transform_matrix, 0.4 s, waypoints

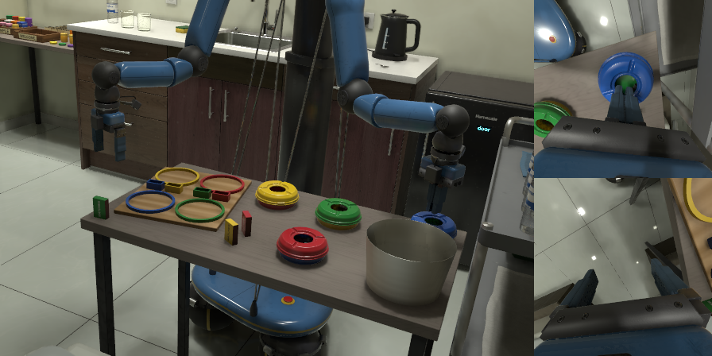R 539 -214 68, 0 0 -100, 0 100 0, 94. L 177 626 80, 0 -1 -100, 18 98 -1, 6. Base. Camera 1424 1099 653, -72 -58 -38, -65 76 7
right matrix: -1.000 0.000 0.000 0.539 0.000 1.000 -0.001 -0.214 0.000 -0.001 -1.000 0.068; gripper: 0.094
left matrix: -0.984 0.180 0.002 0.177 0.180 0.984 -0.007 0.626 -0.003 -0.006 -1.000 0.080; gripper: 0.006
base: 0.000 0.000 0.000

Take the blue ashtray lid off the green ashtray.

right matrix: -1.000 0.000 0.000 0.539 0.000 1.000 0.000 -0.214 0.000 0.000 -1.000 0.067
left matrix: -0.983 0.186 -0.001 0.175 0.186 0.983 0.000 0.632 0.001 0.000 -1.000 0.077; gripper: 0.008
